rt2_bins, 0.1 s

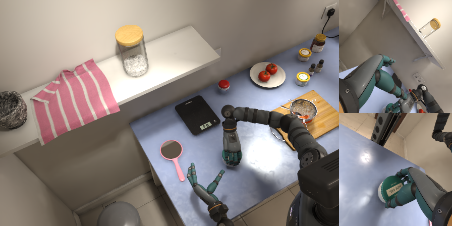R 340 -347 57, 1 0 -100, -43 90 0, 84, tips 15 -2 126, 21 97 126, 4 98 125, -12 94 122, -28 94 107. L 424 -141 254, 3 -100 0, -100 -3 0, 96, tips 15 12 123, 21 -106 124, 4 -106 125, -13 -107 122, -28 -104 102. Camera 336 375 1351, 23 -54 -81, -95 -29 -7

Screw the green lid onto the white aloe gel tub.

0 128 128 124 128 128 128 71 128 128 128 128 128 128 128 128 128 128 128 128 128 128 128 128 128 128 128 128 128 0 128 128 128 128 128 128 128 128 128 128 128 128 128 128 128
